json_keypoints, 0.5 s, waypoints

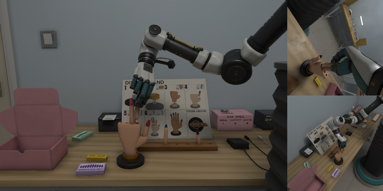R 490 -295 228, 39 11 -92, -35 93 -3, 8, tips 15 34 125, 24 56 126, 6 59 125, -10 40 64, -21 39 57. Base. Camera 362 423 387, 15 -97 -18, -99 -15 -2
{"arm": {"points": [443.5, -308.2, 337.5, 494.7, -307.6, 228.0, 484.7, -281.4, 227.1], "thumb": [15.2, 34.2, 124.7], "index": [23.8, 55.8, 125.8], "middle": [6.1, 58.8, 125.4], "ring": [-9.6, 40.0, 63.7], "little": [-20.9, 39.1, 57.4]}, "base": [0.0, 0.0, 0.000]}

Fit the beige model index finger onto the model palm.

{"arm": {"points": [440.0, -308.9, 336.8, 490.5, -306.5, 227.6, 483.3, -287.9, 226.5], "thumb": [15.4, 37.2, 124.3], "index": [23.4, 53.9, 125.2], "middle": [6.1, 57.0, 124.6], "ring": [-9.6, 40.1, 63.5], "little": [-20.6, 39.1, 57.3]}, "base": [0.2, 0.1, 0.000]}
